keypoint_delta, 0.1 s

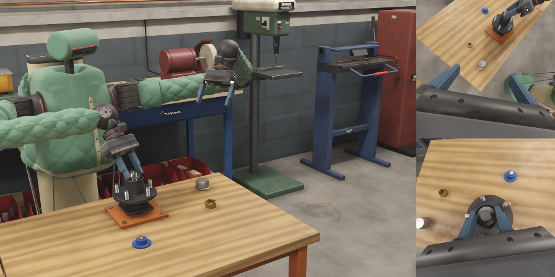R -247 552 1402, 46 80 -38, -65 0 -76, 41. L 11 391 1689, -29 81 -51, -85 1 52, 110. Base. Camera 1515, -1 30 95, 100 2 0

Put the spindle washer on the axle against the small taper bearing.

R500500500510499512491499489 L500500500 B500500500
